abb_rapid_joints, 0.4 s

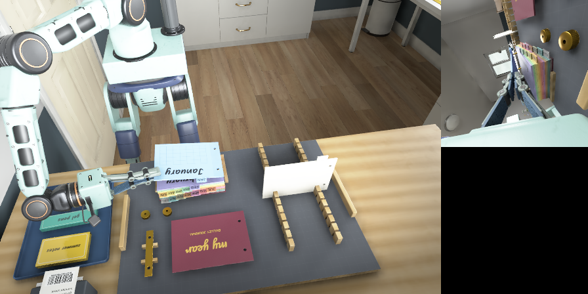R joints 35 80 15 71 41 96 122, 475 29 108, -22 97 -10, -1 -11 -99, 3. Torso joints 397. Base. Camera 1020 153 745, -69 8 -72, 16 99 -5
MoveAbsJ [34.8,80.4,14.7,71.2,41.0,95.5,121.8], vmax, fine, tool0;
g_MoveTo 3.1;
Set_torso [396.5];
Set_base [0.0,0.0,0.0];

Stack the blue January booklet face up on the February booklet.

MoveAbsJ [34.6,82.0,14.5,69.8,40.9,95.6,121.5], vmax, fine, tool0;
g_MoveTo 0.0;
Set_base [0.0,0.1,0.0];
